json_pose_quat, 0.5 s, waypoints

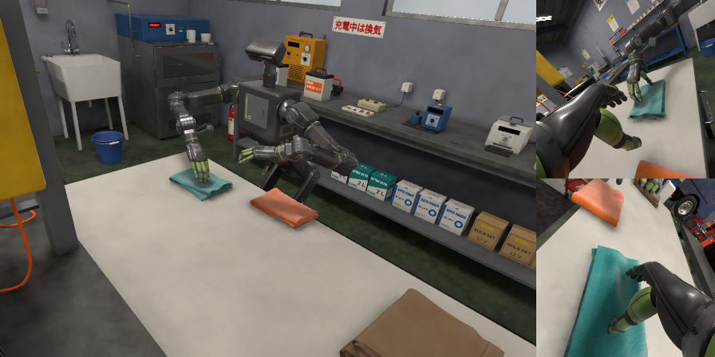R 472 65 854, 0 0 -100, 19 98 0, 96, tips 15 -13 123, 21 106 124, 4 107 125, -13 107 122, -28 104 102. L 383 292 955, 17 -45 -88, -51 72 -47, 80, tips 15 1 124, 21 -93 125, 4 -94 125, -13 -95 122, -28 -96 107. Base. Camera 1216 1151 1549, -65 -60 -47, -71 70 8
{"right": {"position": [0.472, 0.065, 0.854], "rotation": [0.002, -0.096, -0.995, 0.002], "gripper": 0.096, "thumb": [0.015, -0.013, 0.123], "index": [0.021, 0.106, 0.124], "middle": [0.004, 0.107, 0.125], "ring": [-0.013, 0.107, 0.122], "little": [-0.028, 0.104, 0.102]}, "left": {"position": [0.383, 0.292, 0.955], "rotation": [0.017, -0.279, 0.928, -0.247], "gripper": 0.080, "thumb": [0.015, 0.001, 0.124], "index": [0.021, -0.093, 0.125], "middle": [0.004, -0.094, 0.125], "ring": [-0.013, -0.095, 0.122], "little": [-0.028, -0.096, 0.107]}, "base": [0.000, 0.000, 0.000]}

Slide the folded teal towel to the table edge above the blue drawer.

{"right": {"position": [0.471, 0.065, 0.838], "rotation": [0.004, -0.100, -0.995, -0.002], "index": [0.021, 0.107, 0.124], "ring": [-0.013, 0.106, 0.122], "little": [-0.028, 0.104, 0.103]}, "left": {"middle": [0.004, -0.095, 0.125]}}
